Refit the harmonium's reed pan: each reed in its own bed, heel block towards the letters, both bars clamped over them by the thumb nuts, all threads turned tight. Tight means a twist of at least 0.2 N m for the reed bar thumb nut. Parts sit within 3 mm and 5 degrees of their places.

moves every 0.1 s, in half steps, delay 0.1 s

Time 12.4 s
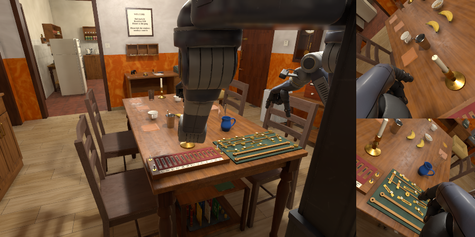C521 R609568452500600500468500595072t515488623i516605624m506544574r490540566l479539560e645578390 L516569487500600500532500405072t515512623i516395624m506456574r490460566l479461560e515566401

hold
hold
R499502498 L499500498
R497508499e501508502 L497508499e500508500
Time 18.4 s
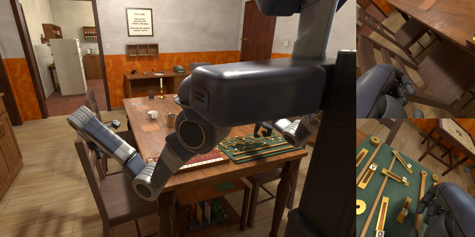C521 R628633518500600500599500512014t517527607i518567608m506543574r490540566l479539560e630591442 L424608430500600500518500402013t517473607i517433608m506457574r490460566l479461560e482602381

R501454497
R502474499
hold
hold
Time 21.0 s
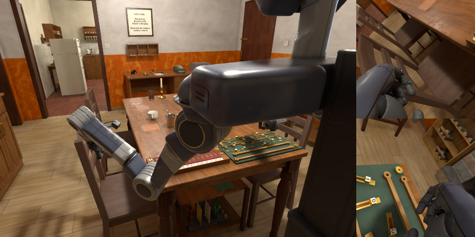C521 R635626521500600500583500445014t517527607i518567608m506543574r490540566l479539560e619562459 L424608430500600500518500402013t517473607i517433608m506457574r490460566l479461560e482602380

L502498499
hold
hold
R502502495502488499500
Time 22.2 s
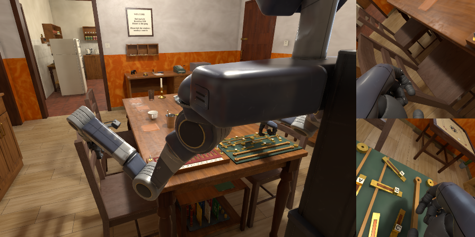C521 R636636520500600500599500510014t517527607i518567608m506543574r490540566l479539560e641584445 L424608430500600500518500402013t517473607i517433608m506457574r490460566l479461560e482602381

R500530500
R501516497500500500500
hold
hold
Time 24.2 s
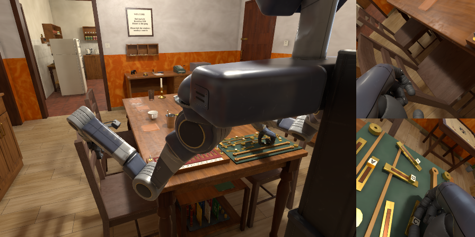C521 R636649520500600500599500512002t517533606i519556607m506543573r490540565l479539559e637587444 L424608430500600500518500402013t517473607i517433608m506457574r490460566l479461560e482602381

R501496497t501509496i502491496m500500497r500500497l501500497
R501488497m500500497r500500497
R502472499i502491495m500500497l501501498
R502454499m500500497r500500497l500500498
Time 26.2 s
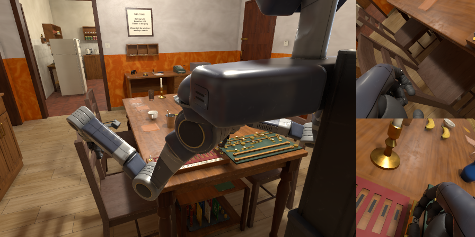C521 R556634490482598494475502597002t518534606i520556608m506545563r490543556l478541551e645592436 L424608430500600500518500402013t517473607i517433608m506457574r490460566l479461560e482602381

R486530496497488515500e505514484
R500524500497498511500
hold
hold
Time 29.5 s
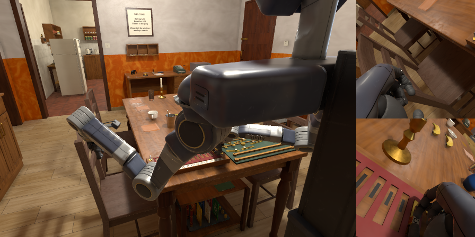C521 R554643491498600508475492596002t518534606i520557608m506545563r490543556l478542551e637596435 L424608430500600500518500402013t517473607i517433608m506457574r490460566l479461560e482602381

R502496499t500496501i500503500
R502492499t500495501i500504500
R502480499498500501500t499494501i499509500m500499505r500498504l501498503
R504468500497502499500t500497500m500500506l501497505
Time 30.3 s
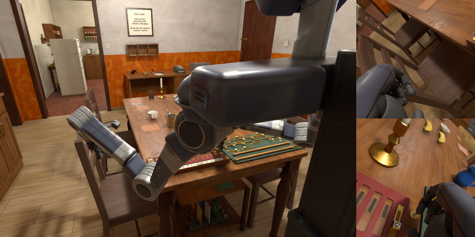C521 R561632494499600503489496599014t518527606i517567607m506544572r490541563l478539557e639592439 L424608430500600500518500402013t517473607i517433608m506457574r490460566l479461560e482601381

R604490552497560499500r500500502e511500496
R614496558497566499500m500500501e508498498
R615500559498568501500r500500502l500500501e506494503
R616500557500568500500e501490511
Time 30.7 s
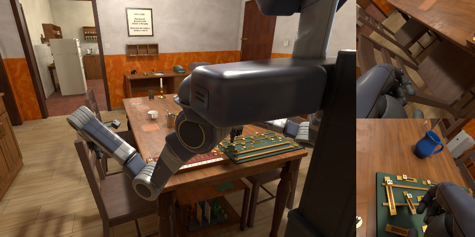C521 R585631507500600501537499593014t517527606i517567607m506544574r490541565l479539559e641591438 L424608430500600500518500402013t517473607i517433608m506457574r490460566l479461560e482602381

R616498557499568498500r500499501e497484515
R614500558500566500500r500499501e491478521
R605504553500562500500e487476526
R592512545500556500500e482476526
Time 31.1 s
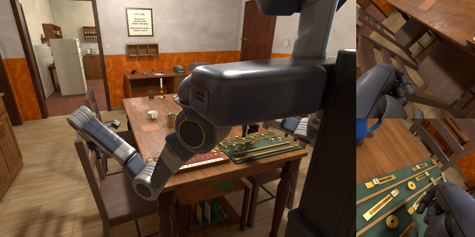C521 R611632520500600500578500562014t517527606i517567607m506544574r490540566l478539560e640587442 L424608430500600500518500402013t517473607i517433608m506457574r490460566l479461560e482602381

R563526531500538500500
R538538518500522500500
R517536506
R504526500
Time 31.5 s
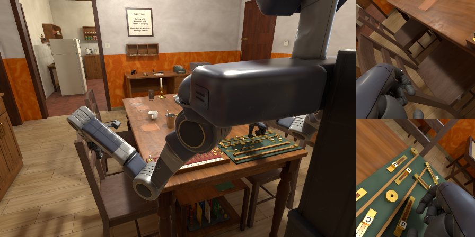C521 R620639525499600500589501545014t517527606i517567607m506544574r490540566l479539560e637586444 L424608431500600500518500402013t517473607i517433608m506457574r490460566l479461560e482602381

R501514497
hold
hold
hold
R500512500t500502500i500499500
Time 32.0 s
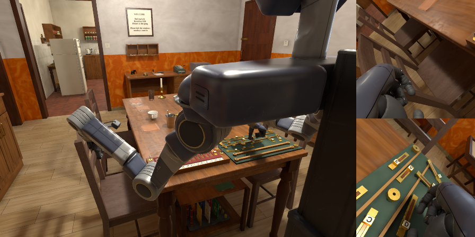C521 R620641525499600500589500546014t517527606i517567607m506544574r490540566l479539560e637586444 L424608430500600500518500402013t517473607i517433608m506457574r490460566l479461560e482602380

R500524500500502500500t500504499i500496499m500500498r500501498l500500498
R502530499t500501500i500499500m500500501r499500500l501500500
R502528499t500504499i500496499m500500498r500500498l500500498
R502520499t500499500i500499500m500500501r500500501l500500501
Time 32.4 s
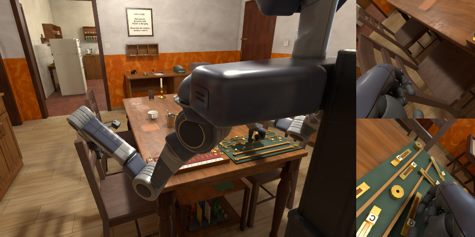C521 R620646525500600500589501545011t517529606i518565607m506544573r490540565l479539559e635588444 L424608431500600500518500402013t517473607i517433608m506457574r490460566l479461560e482602381

R502510499t500503499i500496499m500500499r500500499l500500499
R501504497t500502501i500496501m500500502r500500501l500500501
Rt500503501r500500501
Rt500503501i500496501
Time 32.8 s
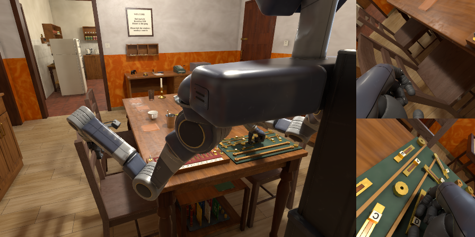C521 R620649525500600500589500545006t517531606i518562607m506543573r490540565l478539559e634588444 L424608430500600500518500402013t517473607i517433608m506457574r490460566l479461560e482602381

Rt500503500i501495500
Rt500502500i501495500
Rt500498500i501495500
Rt500501499i500499499
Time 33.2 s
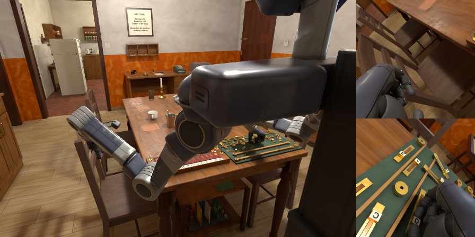C521 R620648525500600500589500545003t517532607i519556608m506543574r490540566l478539559e634588444 L424608430500600500518500402013t517473607i517433608m506457574r490460566l479461560e482602381

Rt501505497i501496497m500500497r500500498l501500498
Rt501510495i501494496r500500497
Ri501493496m500500497l501501497
R502494499t501510496i501492496m500500497r500500497
R502488499m500500497r500500497l501501497
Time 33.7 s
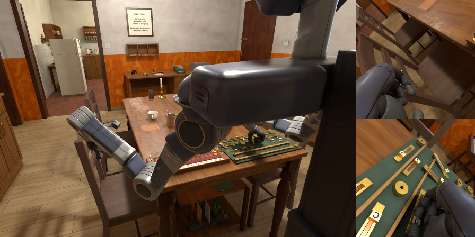C521 R620649525500600500589500545001t518534606i519557607m506544571r490540563l479539557e634588444 L424608430500600500518500402013t517473607i517433608m506457574r490460566l479461560e482602381

R502472499i502491496m500500497
R501456497i502491495m500500497r500500497l500500498
R495442496500498500500m500500497l500500498e514484508
R487434493500496500500e514482508
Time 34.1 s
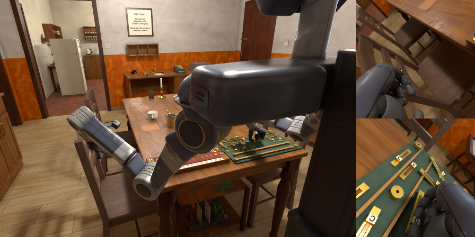C521 R620642525499600500589501545001t518534606i519557608m506544567r490540560l479540554e637586444 L424608431500600500518500402013t517473607i517433608m506457574r490460566l479461560e482602381

R464444481502488499500m500500497r500501497l500501498e508494502
R436462467503478501500
R410482454502472503500
R393494447502466503500m500501498r499501499l500501499
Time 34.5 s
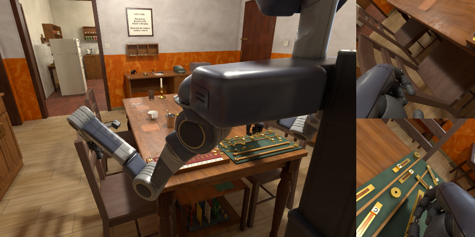C521 R612632521499600501585500553001t518534606i519557608m506544564r490541557l479541552e638586444 L424608431500600500518500402013t517473607i517433608m506457574r490460566l479461560e482602381

R386498444504462503500e480516493
R385500445504462503500e477510499
R386500444502464503500r500502499e470508500
R386498444500464504500e464506502
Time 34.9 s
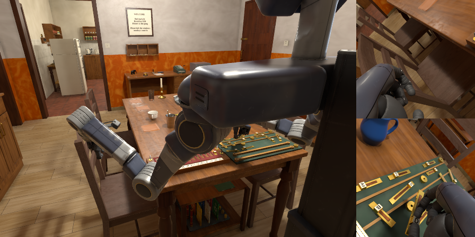C521 R584631508496600503564500577001t518534606i519557608m506545563r490542556l478542551e632591442 L424608430500600500518500402013t517473607i517433608m506457574r490460566l479461560e482602381

R386498444501462506500e462504505
R386500444503462505500e460502506
R386500444502464503500e454498507
R386498444500464504500e449494508
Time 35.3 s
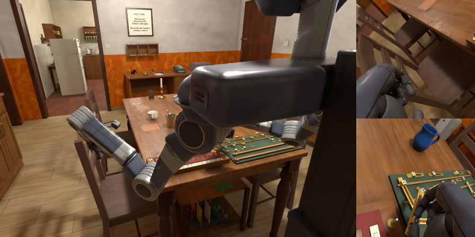C521 R557631495492600503539500592001t518534606i519557608m506545563r490543556l478542551e623591443 L424608430500600500518500402013t517473607i517433608m506457574r490460566l479461560e482602381

R387498446501462506500e448492509
R387498446501462506500e445490508
R387498446500464504500e439488506
R387498446500464504500e437484503
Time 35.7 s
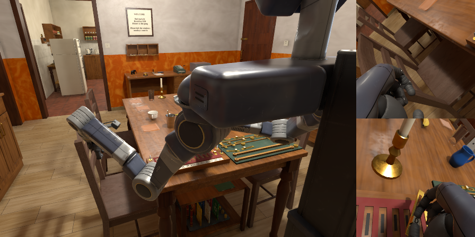C521 R535631485489599501515500599001t518534606i519557608m506545563r490543556l478542551e614590444 L424608430500600500518500402013t517473607i517433608m506457574r490460566l479461560e482602381

R387498446499462507500e436482499
R390498447499462507500e436482497
R399502451499466507500e441484492
R412508457499470510500e449490487
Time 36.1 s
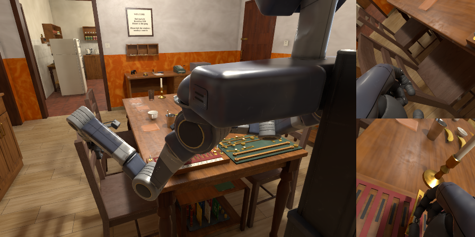C521 R509631472486599497486501599001t518534606i519557608m506545563r490543556l478542551e599586444 L424608430500600500518500402013t517473607i517433608m506457574r490460566l479461560e482602381

R440522470496480514500e474502487
R469532485495490516500
R490530494496496514500
R502520499497498511500
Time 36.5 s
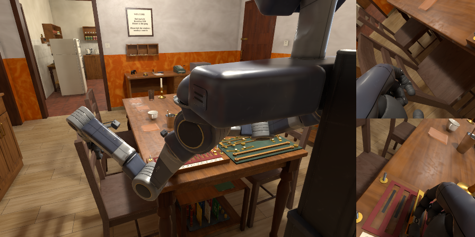C521 R493637465478597491469502595001t518534606i519557608m506545563r490543556l478542551e593587441 L424608430500600500518500402013t517473607i517433608m506457574r490460566l479461560e482602381

R505510502
hold
hold
hold
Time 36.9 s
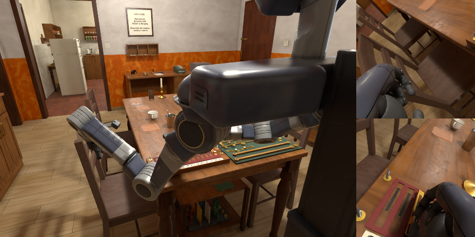C521 R493639465474596490469501595001t518534606i519557608m506545563r490543556l478542551e594588440 L424608430500600500518500402013t517473607i517433608m506457574r490460566l479461560e482602381

hold
hold
hold
R503498501
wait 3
R503500498499504503500
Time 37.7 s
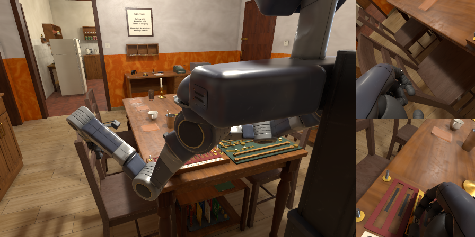C521 R493639465474596490469501595001t518534606i519557608m506545563r490543556l478542551e594588440 L424608430500600500518500402013t517473607i517433608m506457574r490460566l479461560e482602381

R504502500499506503500t501508496i501490494
R504506500
R502506499
R502508499
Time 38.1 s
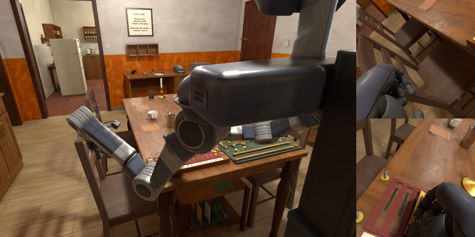C521 R493640466473596490471502596002t518534606i518557608m506545563r490543556l478542551e594589440 L424608430500600500518500402013t517473607i517433608m506457574r490460566l479461560e482602381

R502508499
R502504499503500501500
R503502501505500502500
R504504500506500503500
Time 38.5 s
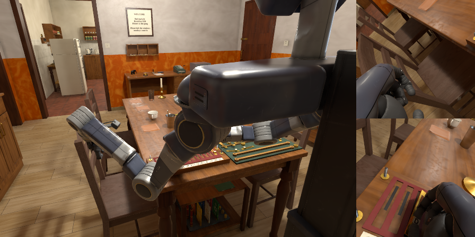C521 R493642466473596492471499596002t518534607i518557608m506545563r490543556l478542551e594590439 L424608430500600500518500402013t517473607i517433608m506457574r490460566l479461560e482602381

R504504500508500502500
R504502500507500496500
R504500500506500490500
R502502499506500483500
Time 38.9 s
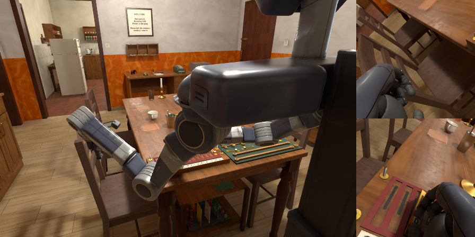C521 R494642466475597498471495596002t518534606i518557608m506545563r490543556l478542551e594590439 L424608430500600500518500402013t517473607i517433608m506457574r490460566l479461560e482601381

R498502497510500476500
R498504497511500471500
R498506497509500472500
R500506496505500484500
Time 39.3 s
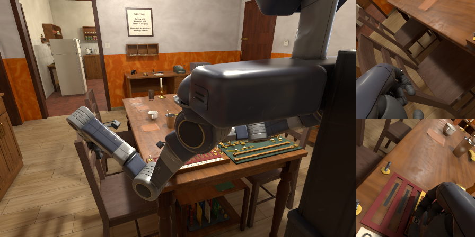C521 R494643466495600505470494595002t518534606i518557608m506545563r490543556l478542551e584585437 L424608430500600500518500402013t517473607i517433608m506457574r490460566l479461560e482601381

hold
hold
R503498498
R503492498498500501500e501494506
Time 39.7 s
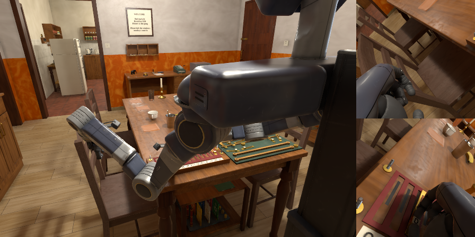C521 R494643466497600505470494595002t518534606i518557608m506545563r490543556l478542551e583584437 L424608430500600500518500402013t517473607i517433608m506457574r490460566l479461560e482602381

R503488501494500510500e514498513
R504484500489502517500
R505488497485502522500
R503488498484500525500
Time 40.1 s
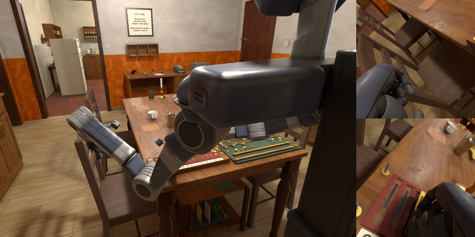C521 R494640466486599498471498596002t518534606i518557608m506545563r490543556l478542551e588586440 L424608430500600500518500402013t517473607i517433608m506457574r490460566l479461560e482602381

R503490498487500521500
R503492498489500517500
R502496499494500510500
hold
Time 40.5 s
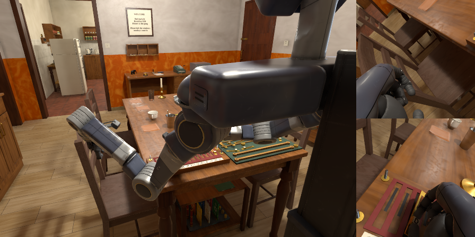C521 R493639465474596490471502596002t518534606i518557608m506545563r490543556l478542551e594589440 L424608430500600500518500402013t517473607i517433608m506457574r490460566l479461560e482602381

hold
hold
R503500498502492508500
R503500498505486513500
R503502498
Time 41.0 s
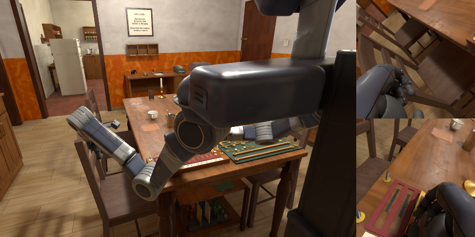C521 R493639465469595490466499594002t518534606i518557608m506545563r490543556l478542551e598591440 L424608430500600500518500402013t517473607i517433608m506457574r490460566l479461560e482602381

R502502499
R501504497
R501506497
R503508498
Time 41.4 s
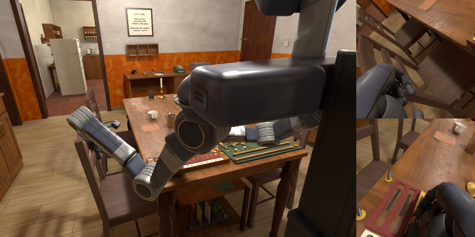C521 R493640465469595490465498594002t518534606i518557608m506545563r490543556l478542551e598591439 L424608430500600500518500402013t517473607i517433608m506457574r490460566l479461560e482602381

R504508500501498502500
R504506503504498503500
R504502503505500502500
R503502501506500503500
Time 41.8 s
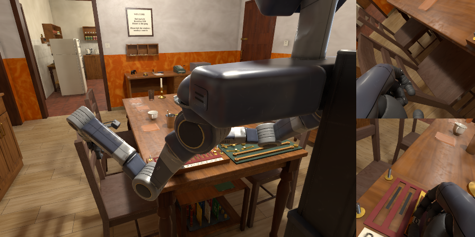C521 R493642466468594492465496593002t518534606i518557608m506545563r490543556l478542551e599592439 L424608430500600500518500402013t517473607i517433608m506457574r490460566l479461560e482602381

R502502499508500502500
R504502500507500496500
R506500499507500492500
R503498498506500483500e473480508
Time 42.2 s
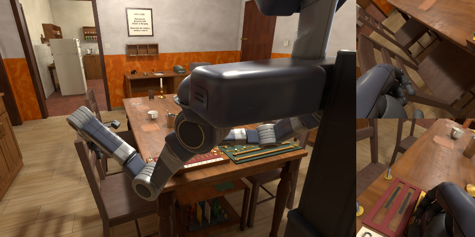C521 R494643466470595497464491593002t518534606i518557608m506545563r490543556l478542551e598593438 L424608430500600500518500402013t517473607i517433608m506457574r490460566l479461560e482602381

R501500497509500475500
R499502498511500471500
R498502497510500474500
R499502498506500485500t499508497i502490493
